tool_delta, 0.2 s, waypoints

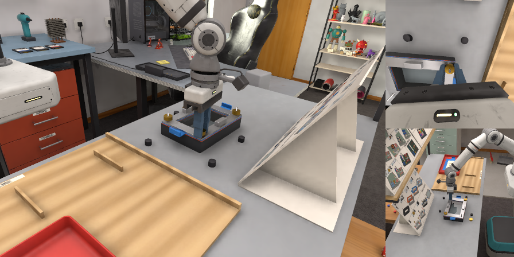R 39 312 572, 0 100 0, -49 0 -87, 22. Base. Camera 369, 3 47 88, 100 -6 0

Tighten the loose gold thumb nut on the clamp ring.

R500500499500500606491 B500500500
